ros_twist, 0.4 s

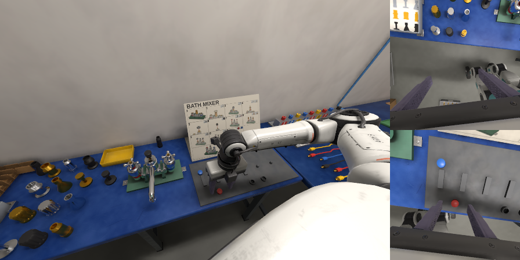R 313 -261 50, 0 0 -100, -25 -97 0, 68. L 320 360 311, 0 0 -100, 0 -100 0, 128. Base. Head -30 40. Camera 144 -42 571, 66 -38 -64, -50 -87 0

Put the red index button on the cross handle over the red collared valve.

right_twist: {linear: {x: 0.000, y: 0.001, z: -0.059}, angular: {x: 0.00, y: 0.00, z: 0.00}}
right_gripper: {position: 0.068}
left_twist: {linear: {x: 0.000, y: 0.000, z: 0.000}, angular: {x: 0.00, y: 0.00, z: 0.00}}
left_gripper: {position: 0.128}
cmd_vel: {linear: {x: 0.000, y: 0.000}, angular: {z: 0.000}}
head: {pan: 0.00, tilt: 0.00}
